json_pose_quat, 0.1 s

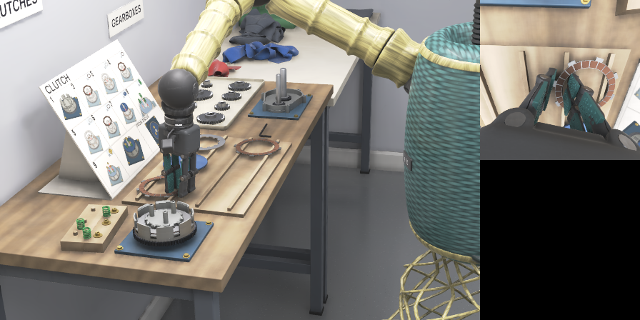R 720 -26 34, 4 -3 -100, 79 -62 5, 25. Base. Camera 714 1639 793, -7 -92 -39, -100 9 -3
{"arm": {"position": [0.720, -0.026, 0.034], "rotation": [0.023, 0.899, 0.438, 0.014], "gripper": 0.025}, "base": [0.000, 0.000, 0.000]}

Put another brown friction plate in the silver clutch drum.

{"arm": {"position": [0.720, -0.026, 0.033], "rotation": [0.022, 0.899, 0.437, 0.013], "gripper": 0.000}, "base": [0.000, 0.000, 0.001]}
